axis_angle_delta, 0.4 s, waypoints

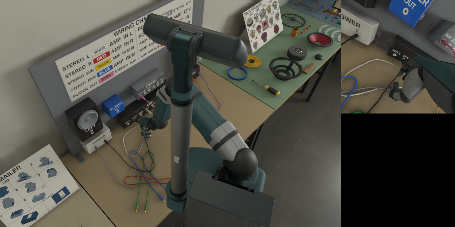R 314 511 64, -11 9 -99, 63 78 0, 11, tips 17 29 106, 17 65 108, 7 44 74. Base. Camera -473 30 1326, 59 24 -77, 38 -93 0

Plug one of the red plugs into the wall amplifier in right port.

position: 0.0 0.0 3.1; thumb: 0.0 0.0 0.0; index: 0.0 0.0 0.0; middle: 0.0 0.0 0.0
base: 0.0 0.0 0.0
